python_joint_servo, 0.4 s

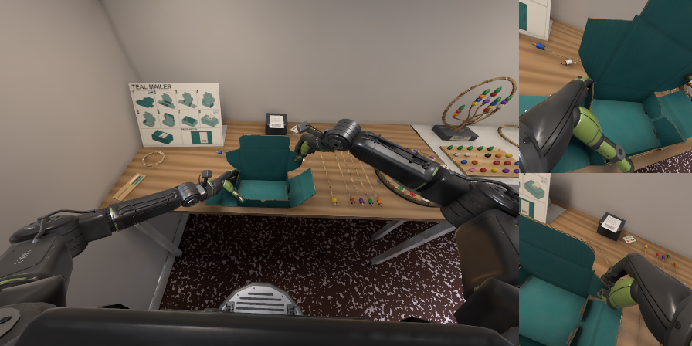R joints 66 42 -70 98 54 -60 63, 565 -120 955, -3 34 -94, 100 0 -3, 0, tips 16 39 124, 22 52 125, 6 49 124, -10 43 55, -22 42 50. L joints 45 47 -78 93 50 -7 85, 505 75 846, 1 -87 -49, -99 -6 10, 96, tips 26 36 108, 20 -127 109, 4 -126 112, -12 -125 109, -28 -117 93. Torso joints 452. Base. Head 2 50. Camera 99 3 1417, 64 2 -77, 4 -100 0
right.servo_j([1.155, 0.736, -1.229, 1.705, 0.944, -1.048, 1.098])
right.gripper.move(0.000)
right.move_thumb(0.016, 0.039, 0.124)
right.move_index(0.022, 0.052, 0.125)
right.move_middle(0.006, 0.049, 0.124)
right.move_ring(-0.010, 0.043, 0.055)
right.move_little(-0.022, 0.042, 0.050)
left.servo_j([0.780, 0.821, -1.367, 1.624, 0.864, -0.120, 1.480])
left.gripper.move(0.096)
left.move_thumb(0.026, 0.036, 0.108)
left.move_index(0.020, -0.127, 0.109)
left.move_middle(0.004, -0.126, 0.112)
left.move_ring(-0.012, -0.125, 0.109)
left.move_little(-0.028, -0.117, 0.093)
torso.move(0.452)
base.move(0.000, 0.000, 0.000)
head.move(0.036, 0.874)

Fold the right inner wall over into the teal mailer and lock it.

right.servo_j([1.142, 0.767, -1.221, 1.608, 1.182, -0.848, 0.626])
right.move_thumb(0.019, 0.070, 0.107)
right.move_index(0.019, 0.036, 0.118)
right.move_middle(0.004, 0.034, 0.115)
right.move_ring(-0.010, 0.043, 0.056)
right.move_little(-0.021, 0.041, 0.051)
left.servo_j([0.750, 0.812, -1.344, 1.605, 0.831, -0.107, 1.466])
left.move_thumb(0.015, 0.032, 0.111)
left.move_index(0.021, -0.126, 0.111)
left.move_ring(-0.012, -0.127, 0.109)
left.move_little(-0.028, -0.118, 0.092)
